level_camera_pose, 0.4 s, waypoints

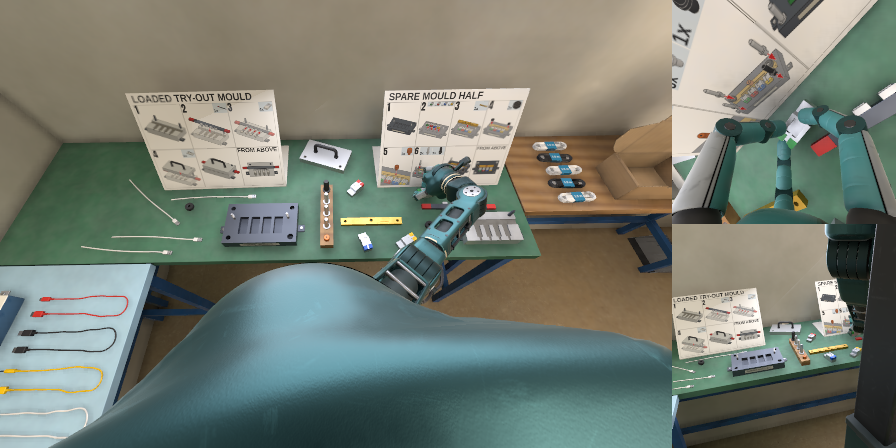R 292 705 506, -10 88 46, 18 47 -87, 26, tips 0 -6 143, 24 14 151, -26 15 152. Base. Camera 746, 0 89 46, 100 0 0
R573676376490588546518547413026t500500500i500500500m500500500 B500500500

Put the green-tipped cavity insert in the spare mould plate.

R573672376490588546518547414011t500499500i473484485m529483485
